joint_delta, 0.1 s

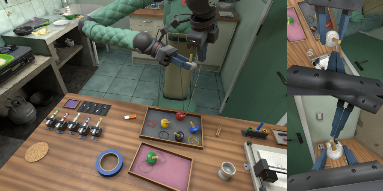R joints 65 49 -67 109 -73 22 -48, 824 -50 365, 38 91 -19, 91 -32 27, 48. L joints 119 10 -124 78 127 -89 111, 838 -14 407, -20 23 -95, -82 50 29, 1. Torso joints 811. Camera 1385 -135 692, -74 -12 -67, -16 99 -1

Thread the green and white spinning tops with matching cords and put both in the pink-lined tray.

R500500500501499499501490 L500497502501501501504504
